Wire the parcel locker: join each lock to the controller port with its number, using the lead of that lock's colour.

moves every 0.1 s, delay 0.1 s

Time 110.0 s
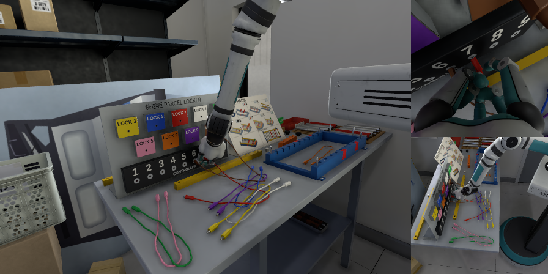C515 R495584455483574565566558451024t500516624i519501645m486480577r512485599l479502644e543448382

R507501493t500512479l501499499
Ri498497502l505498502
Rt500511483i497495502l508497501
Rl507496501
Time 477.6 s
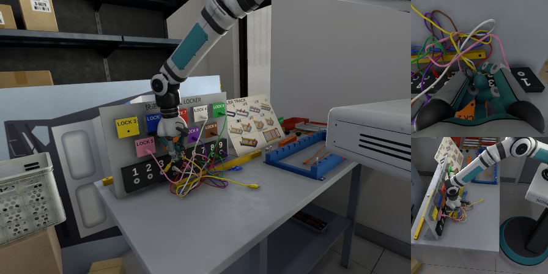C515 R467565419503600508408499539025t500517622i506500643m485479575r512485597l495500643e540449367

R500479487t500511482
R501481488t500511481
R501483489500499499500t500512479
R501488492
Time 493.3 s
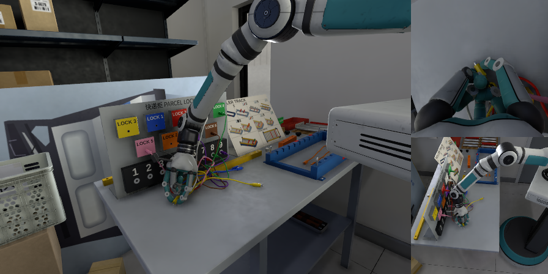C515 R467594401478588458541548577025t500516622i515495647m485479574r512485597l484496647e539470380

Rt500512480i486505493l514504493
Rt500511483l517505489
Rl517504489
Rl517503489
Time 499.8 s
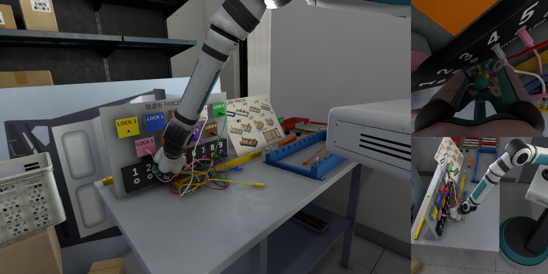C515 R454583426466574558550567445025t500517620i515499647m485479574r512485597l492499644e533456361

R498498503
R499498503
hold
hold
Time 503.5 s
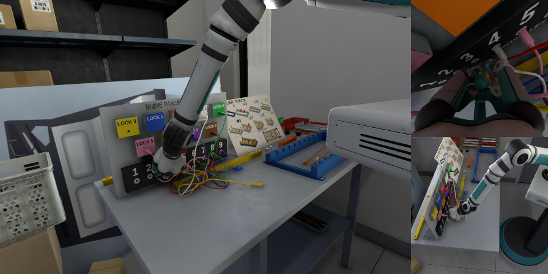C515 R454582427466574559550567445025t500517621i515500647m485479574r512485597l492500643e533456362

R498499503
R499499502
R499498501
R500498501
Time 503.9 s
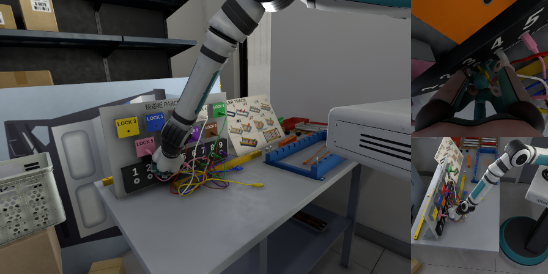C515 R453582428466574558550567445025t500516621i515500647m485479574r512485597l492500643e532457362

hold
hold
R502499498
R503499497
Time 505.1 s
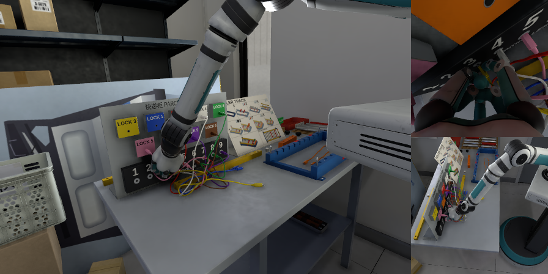C515 R453582428466574558550567445025t500516621i516501647m485479574r512485597l493501643e532457362

hold
R500499502
R500499503
R500498503
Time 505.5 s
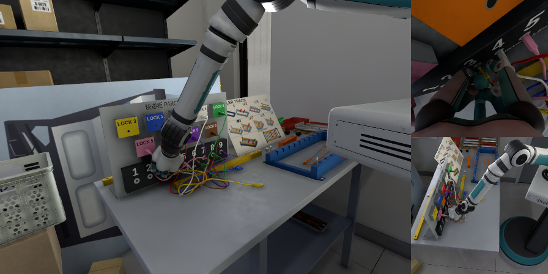C515 R452582428466574558550567445025t500517620i515501646m485479574r512485597l493501643e532457362

R500497502
R498497500
R497498499
R497499499
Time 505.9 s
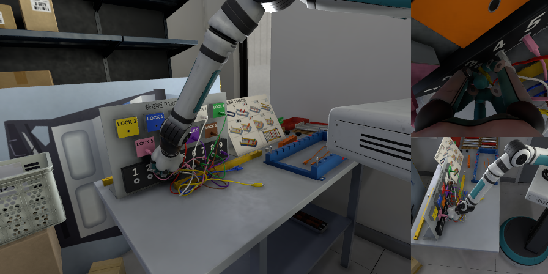C515 R452582428466574558550567444025t500516621i516502646m485479574r512485596l493502642e532457362

R497499500
R498498501
R499497502
R499498502
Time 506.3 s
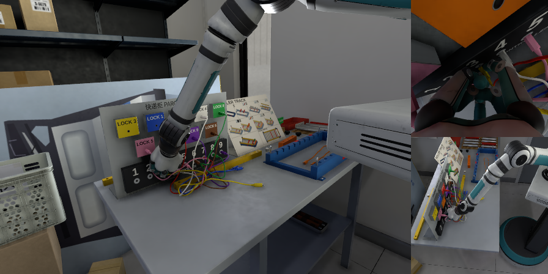C515 R452582428466574558550567444025t500517620i517503646m485479574r512485597l494501642e532458362

R499500502
R499501502
hold
R499498502
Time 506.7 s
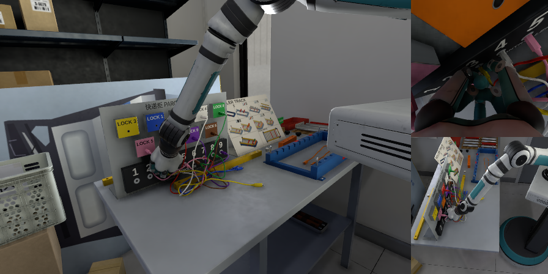C515 R451582428466574558550567445025t500516620i517503646m485479574r512485597l494501642e532458362

R499497501
hold
hold
R498496502
R497495503
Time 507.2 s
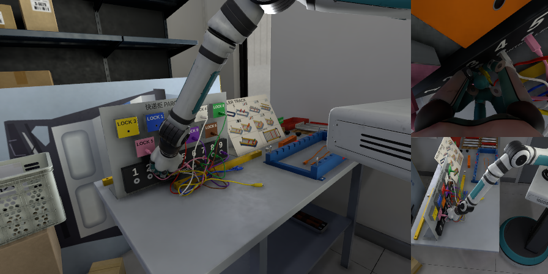C515 R451582428466574558550567444025t500517621i517503646m485479574r512485596l494501642e532458362

hold
hold
R499500501
R500503500
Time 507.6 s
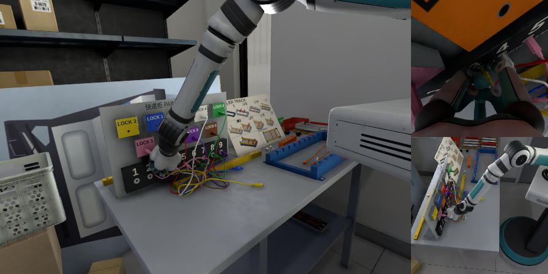C515 R451581429466574558550567445025t500517620i517504646m485479574r512485597l496501641e532458362

hold
hold
R500500501
R500499501
hold
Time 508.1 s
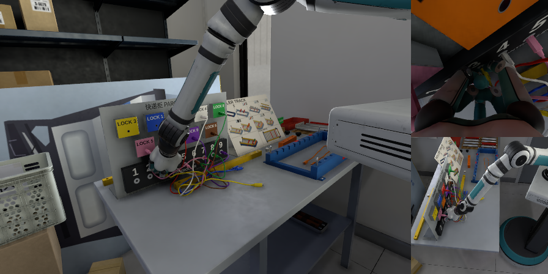C515 R451582429466574559550567445025t500516621i516504646m485479574r512485596l496499641e532459362

R500499501
hold
hold
R503500500
R506501499
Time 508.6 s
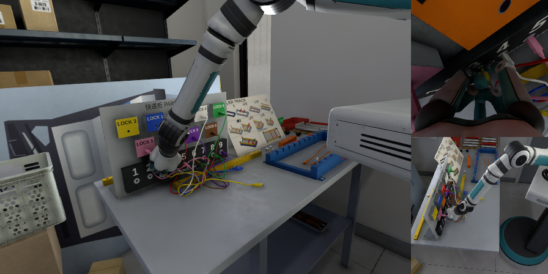C515 R451582429466574558550567445025t500516621i516504646m485479574r512485597l496499641e532458362

R506500499
R503499500t500512480
R499498498t500511482i487500493
R497499496t500511483
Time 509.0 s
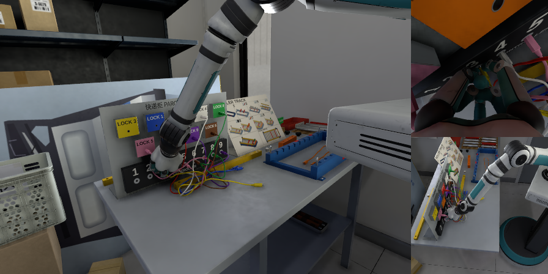C515 R451582429466574558550567445025t500517620i514501646m485479574r512485597l495498642e532458362

R497500497l512503492
R498500499l510503493
R499499501t500511480i486499493
R500498503
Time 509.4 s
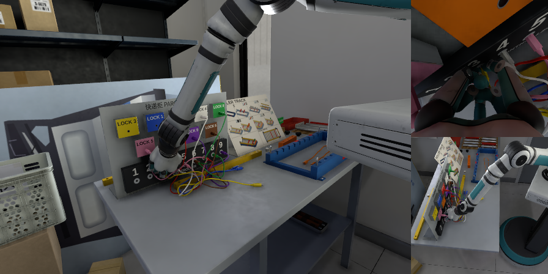C515 R451582428466574559549567445025t500516622i515502646m485479574r512485597l497498641e532458362

R500499503
hold
R500502501
R500504501
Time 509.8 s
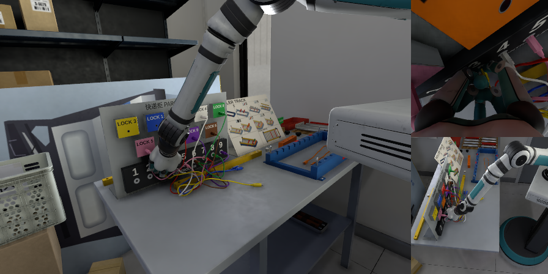C515 R451582429466574559550567445025t500517620i515504645m485479574r512485597l496499641e532458362

R500504501t500511482
Rt500511481
R500502502t500512480
R500501502
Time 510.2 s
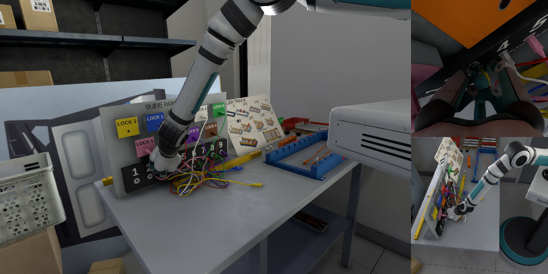C515 R451582429466573559549567445025t500517620i515504645m485479574r512485597l496499641e532459362

Rt500511483
hold
hold
R503501499
R505501496
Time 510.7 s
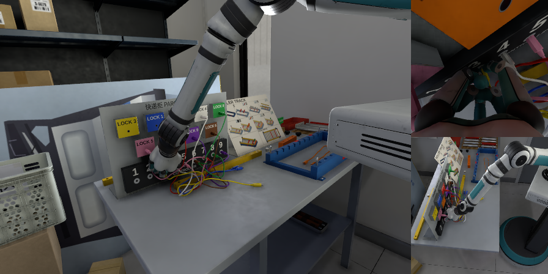C515 R451582429466573559549567445025t500516622i515504645m485479574r512485597l496499641e532459362

R507501495
R508500494
R509500493
R509500493t500511483i491503494
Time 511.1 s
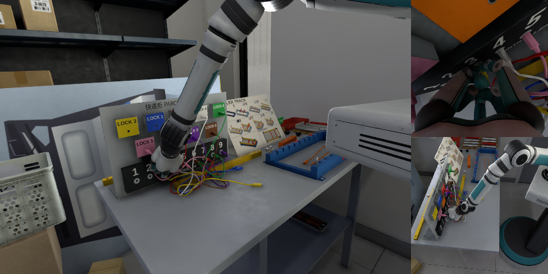C515 R453582427466573559549567445025t500517621i511498645m485479574r512485597l496496642e532457362

R507501495i492502495
Rt500511482
Rt500511481
Rt500512480
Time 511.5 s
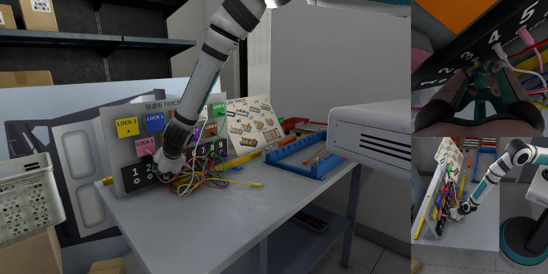C515 R454582425466574558550567445025t500517621i509501643m485479574r512485597l498498640e533456361

hold
R501499499t500511483
R503499498502500501500
R505500496505500504500
R503499496505500504500
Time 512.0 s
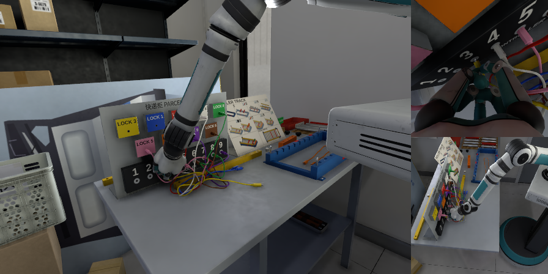C515 R455582425465572560549569446025t500517622i509501643m485479574r512485597l498498640e533456361

R499498500t500511481
R498499503t500512479
R499499504
R500499502t500511483
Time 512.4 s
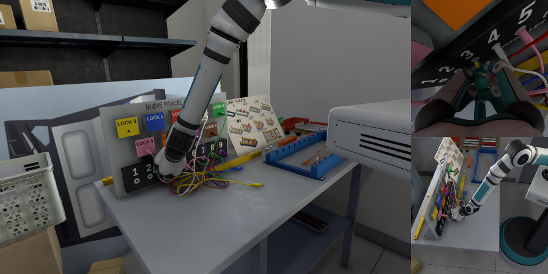C515 R454582425463569562547572448025t500517621i509501643m485479574r512485597l499498640e532456360

hold
hold
Rt500509486i506494503l486497507
Rt500511481
Rt500512479l485497507
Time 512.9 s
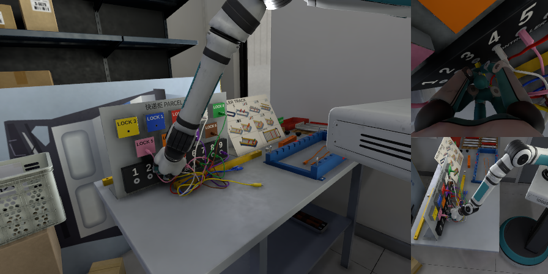C515 R454582426463569562547572448025t500516623i510500644m485479574r512485597l498498640e532456361

Rl484497506
Rt500511483i501499501l494499502
Rl499500500
Rl503501499
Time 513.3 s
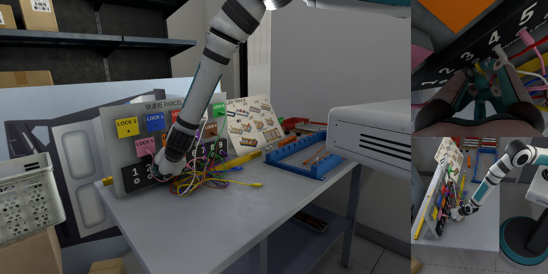C515 R454582426463569562547572448025t500517621i515495646m485479574r512485597l481494648e532457361

Rt500511482
Rt500511481l502500500
Rt500512479l501500500
hold
Rt500511483
hold
R502499500498500499500
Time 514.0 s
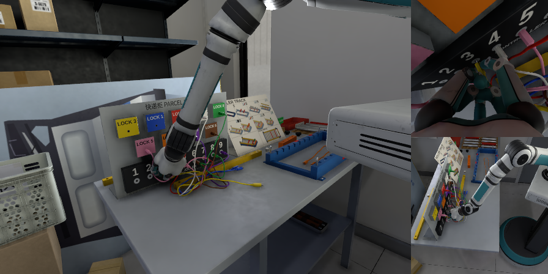C515 R454582426463569562547572448025t500517621i515495647m485479574r512485597l485495647e532457361

R502500500496499497500t500511482
R503501500495499496500t500511481
R503501499495499496500t500512479
R503501499495499496500
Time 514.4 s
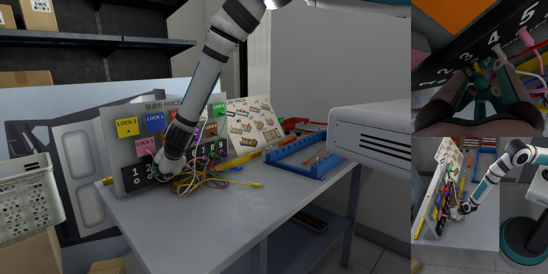C515 R455583426465573558550567445025t500516622i515495647m485479574r512485597l485495647e533456361

R502500500496499497500t500511483
R502499500497500498500
R502499499499500499500
Rt500511482
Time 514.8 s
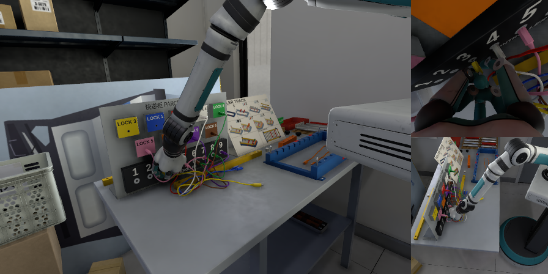C515 R455584426468578553554561442025t500517622i515495647m485479574r512485597l484495647e533456362

Rt500511481
Rt500512479
R501500500
Rt500511483
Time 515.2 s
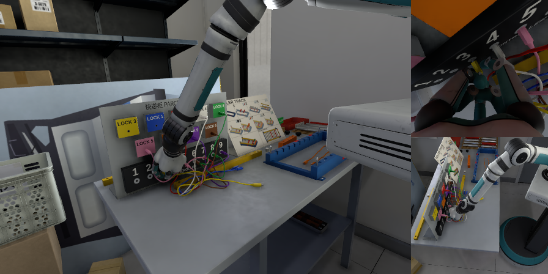C515 R455584426468578553554561442025t500517621i515495647m485479574r512485597l485495647e533456362

hold
hold
Rt500511482i486504494l514505493
Rt500511481
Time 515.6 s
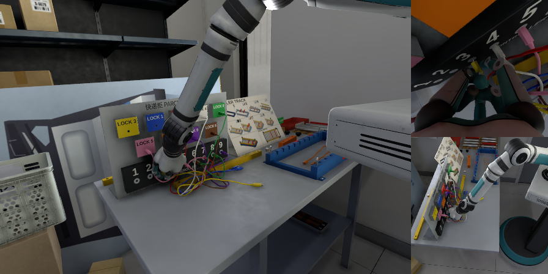C515 R455584426468578553554561442025t500516622i513496646m485479574r512485597l486496646e533456363

Rt500512479i486505493l514504493
Ri484505490l516504491
Rt500511483
Ri485503490l516503490
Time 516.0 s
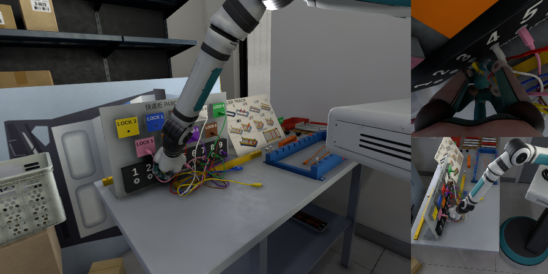C515 R455584426468578553554561442025t500517621i511498646m485479574r512485597l488497646e533456363

hold
hold
Rt500511481i485503491
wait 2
R501499500
R500498501
R500496502
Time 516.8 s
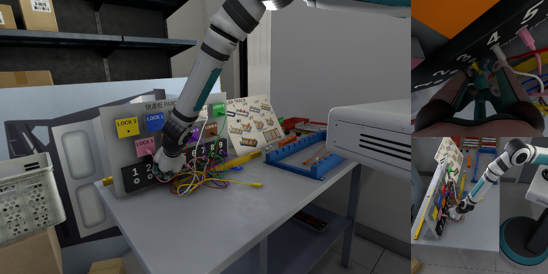C515 R455584426468578553554561442025t500517621i511498646m485479574r512485597l488498646e533456363

R499495502
R499497502
R499499502
hold
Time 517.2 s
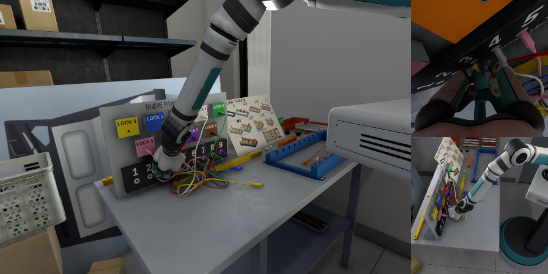C515 R454583427469579553554561442025t500516621i511501645m485479574r512485597l488501645e533456363

R500498501
hold
hold
R500496501
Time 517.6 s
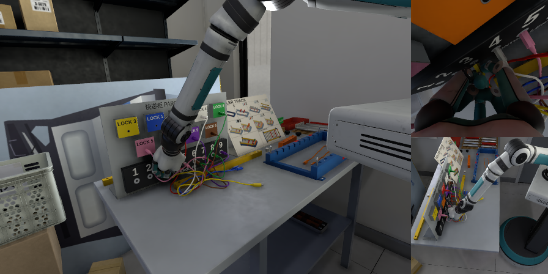C515 R454583427469579553554561442025t500517622i512502645m485479574r512485597l488502645e533456363

R499494502
R498495502
hold
R499499502
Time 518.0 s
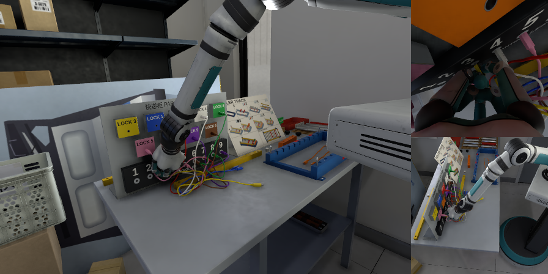C515 R454582427469579553554561442025t500517621i512503645m485479574r512485597l488503644e533456363

R500501502
R500501502
hold
R499498501
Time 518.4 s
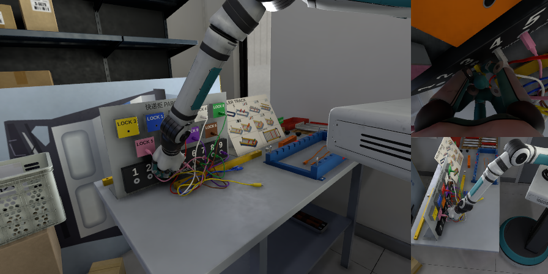C515 R454583428469579553554561442025t500516622i512503645m485479574r512485597l489503644e533457363

R499497501
hold
hold
Rt500511483i503498499l497498499
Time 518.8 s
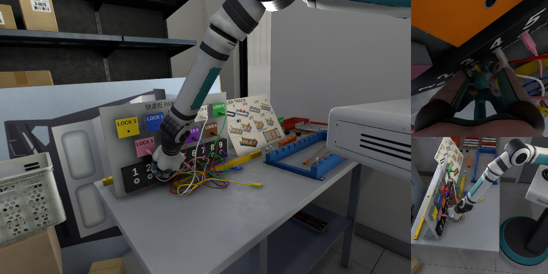C515 R454583427469579553554561442025t500517621i512503645m485479574r512485597l489503644e533457363

Ri508497500l492497500
Ri508497500l492497500
Rt500511481i508497500l492497500
R502498499t500512479i501496501l497496501
